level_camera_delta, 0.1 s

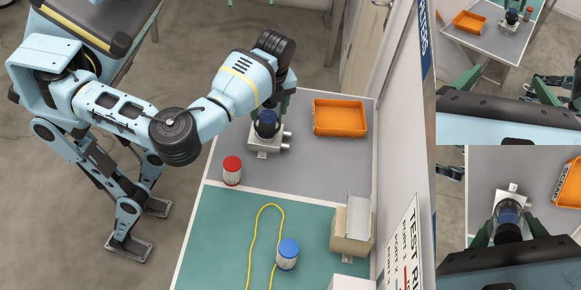R 130 915 857, 0 100 -1, 96 0 27, 69. L 97 848 1241, 4 64 -76, -100 1 -4, 110. Camera 1028, 0 77 63, 100 0 0

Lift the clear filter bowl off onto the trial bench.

R499466500500511501488 L500500500
